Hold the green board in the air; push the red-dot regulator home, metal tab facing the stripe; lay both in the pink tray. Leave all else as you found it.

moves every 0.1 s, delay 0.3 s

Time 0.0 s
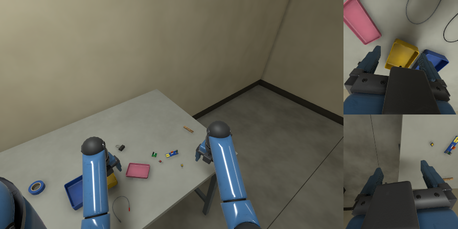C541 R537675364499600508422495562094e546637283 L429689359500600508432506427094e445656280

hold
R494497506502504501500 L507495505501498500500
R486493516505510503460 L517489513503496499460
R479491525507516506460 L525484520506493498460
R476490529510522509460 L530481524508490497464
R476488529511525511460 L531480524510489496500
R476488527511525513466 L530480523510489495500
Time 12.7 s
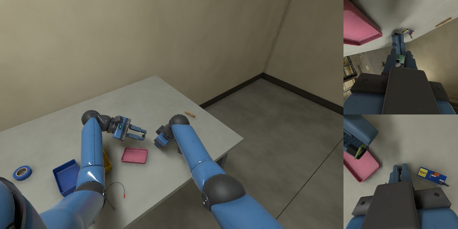C541 R481673394459586530559500581009e528610301 L467659393587550506523450583024e436640313

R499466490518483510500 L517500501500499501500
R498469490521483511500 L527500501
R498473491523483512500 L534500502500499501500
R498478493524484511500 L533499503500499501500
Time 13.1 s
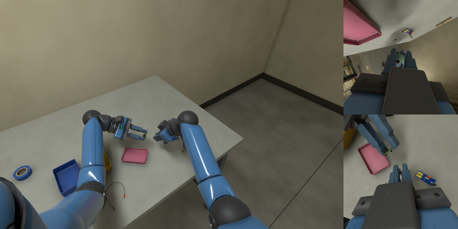C541 R481658390444574536544489589009e533623294 L469659393587550506523450583024e436640313

R497484496525486511500 L525499502
R496493500521490509500 L514500501
R496505505512495505500 L506500500
R496509507505498502500 L502500500
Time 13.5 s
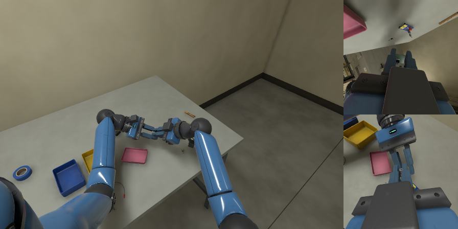C541 R479647387424550542525463590009e539633286 L483659394586551507523451584024e442641312

R498505505502499501500
R499502502
hold
hold
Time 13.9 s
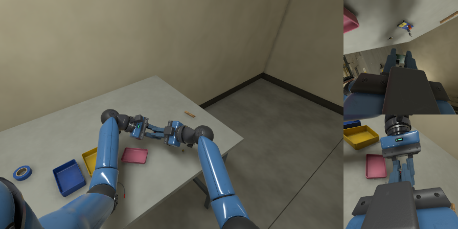C541 R478649388418537543521450584009e541634285 L486659394586551507523450584024e444642312

hold
hold
R500502500499501500500
R501503501499502499500
R502503501
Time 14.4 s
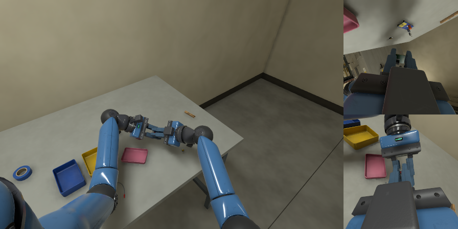C541 R477649389418537543521450584009e540634286 L486659394586551507523450584024e444642312

R502502500
R502501500
R503501500
R504502500
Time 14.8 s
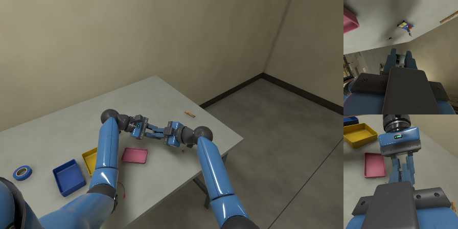C541 R478650389419538544522451584009e540634285 L486659394586551507523450584024e444642312

R504502500
hold
hold
hold
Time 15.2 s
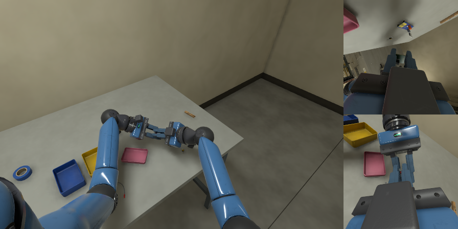C541 R479651389418538544522451584009e541634285 L486659394586551507523450584024e444642312

R503502500
R505503500
R506503500
R506503500
R506504500499501499500
R507504501
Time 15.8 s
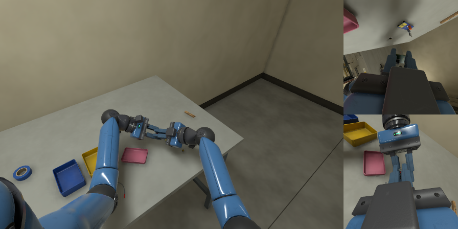C541 R480651389418538543522451584009e542634285 L486659394586551507523450584024e444642311

L497497500500500500500
hold
R501500500
R498499500
